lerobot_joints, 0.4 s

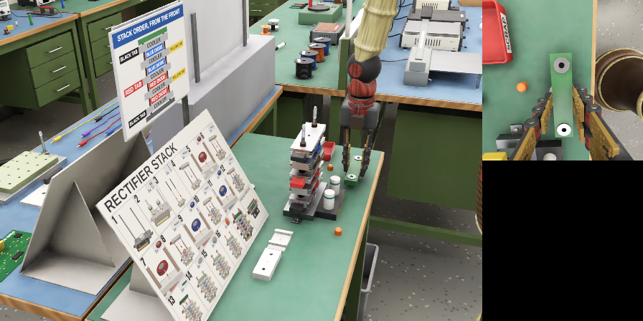R joints 42 39 44 86 0 11 -113, 394 -332 37, 0 0 -100, -94 33 0, 31. Torso joints 425. Camera 665 861 703, 3 -88 -48, -100 -2 -2
{"j1.pos": 42.4, "j2.pos": 39.1, "j3.pos": 44.2, "j4.pos": 85.6, "j5.pos": -0.3, "j6.pos": 11.0, "j7.pos": -112.6, "grip.pos": 24, "t1.pos": 425.2}

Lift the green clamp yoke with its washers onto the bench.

{"j1.pos": 42.2, "j2.pos": 39.9, "j3.pos": 44.3, "j4.pos": 85.0, "j5.pos": -0.5, "j6.pos": 10.7, "j7.pos": -112.3, "grip.pos": 34, "t1.pos": 425.3}
